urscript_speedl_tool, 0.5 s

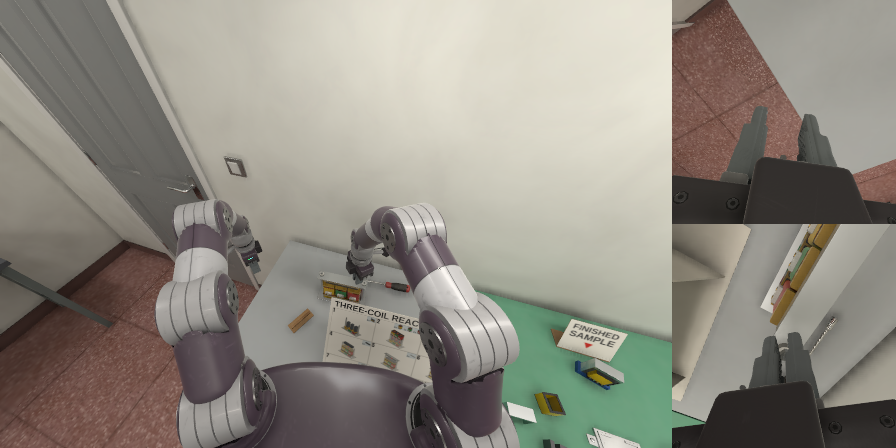R 80 718 426, -1 100 0, -43 0 90, 9. L -314 735 491, 0 100 0, 51 0 -86, 31. Base. Camera 905, 0 71 70, 100 0 0

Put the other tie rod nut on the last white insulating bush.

speedl(in_tool([-0.034, -0.010, -0.004, 0.00, 0.01, -0.13]), a=5) # right
rq_move(255) # right
speedl(in_tool([0.001, 0.000, 0.000, 0.00, 0.00, 0.00]), a=5) # left
rq_move(172) # left
set_base([0.000, 0.000, 0.000])
